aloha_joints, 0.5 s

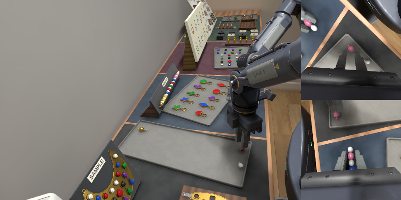R joints 27 37 53 124 -28 31 -50, 348 -12 856, -2 57 -82, 100 4 0, 23. L joints -18 13 10 126 -25 53 -90, 312 117 886, 0 0 -100, -71 71 0, 21. Torso joints 426. Base. Camera 205 719 1440, 49 -69 -53, -85 -50 -14
[-0.309, 0.222, 0.167, 2.202, -0.437, 0.931, -1.578, 0.19, 0.477, 0.638, 0.918, 2.169, -0.483, 0.537, -0.878, 0.21, 0.426, 0.000, 0.000, 0.000]

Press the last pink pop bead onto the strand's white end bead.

[-0.304, 0.286, 0.147, 2.241, -0.489, 0.834, -1.535, 0.19, 0.477, 0.638, 0.918, 2.169, -0.483, 0.537, -0.878, 0.21, 0.426, 0.000, 0.000, 0.000]
